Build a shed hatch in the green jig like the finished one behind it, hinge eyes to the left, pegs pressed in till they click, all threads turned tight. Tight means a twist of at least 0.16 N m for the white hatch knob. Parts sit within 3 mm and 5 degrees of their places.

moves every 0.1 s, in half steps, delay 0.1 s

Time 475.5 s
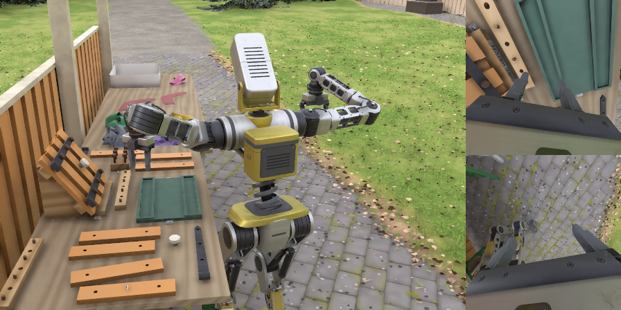C522 R596658748500600500593500537110e643633703 L413671645500600500590499456058e433602577

B497500446
R498500500 B497500453
B498500461
B498500470
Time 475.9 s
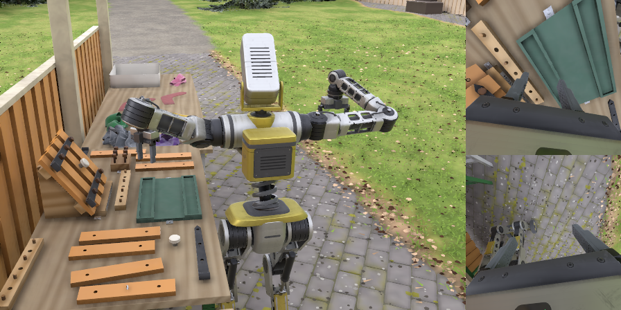C522 R614658732500600500598500519110e653633677 L416671664500600500580499441058e423602595

B499500479
L500500498 B499500488
R498500502 B497500496
B487500500
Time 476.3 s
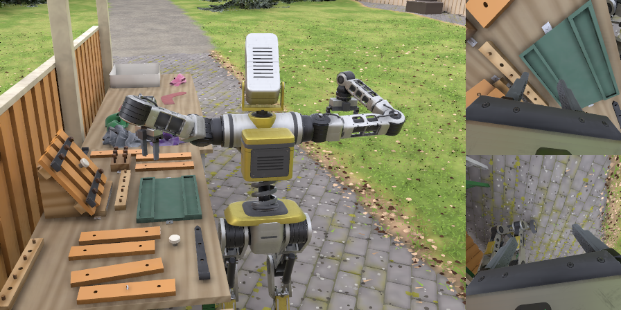C522 R620658727500600500599500514110e655633671 L418671670500600500577500436058e422602599

L500500498 B471500501
B458500500
B454500500
B459500500
